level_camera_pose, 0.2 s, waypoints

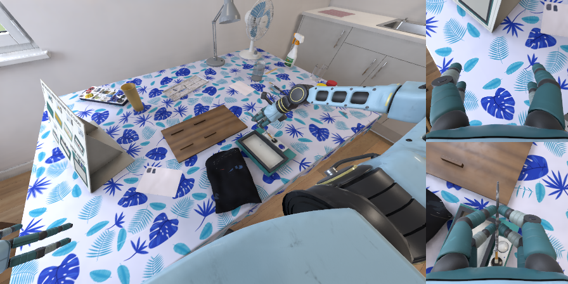R 208 470 490, -44 85 30, 56 0 83, 0, tips 19 -7 130, 19 9 130, -19 9 130, -19 -8 130. L -456 444 35, -1 86 50, 100 0 2, 112, tips 19 66 131, 19 -66 131, -19 -66 131, -19 66 131. Base. Head -26 52. Camera 566, 0 79 61, 100 0 0
R552617372456585530556500583000t500500500i500500500m500500500r500500500 L386611259499586550600500502112t500500500i500500500m500500500r500500500 B500500500 E500500

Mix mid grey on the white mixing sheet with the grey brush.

R547615370457585529556500583000t500509496i500483491m500482491r500519489 L386611259499586551600500502112 B500500499 E499500
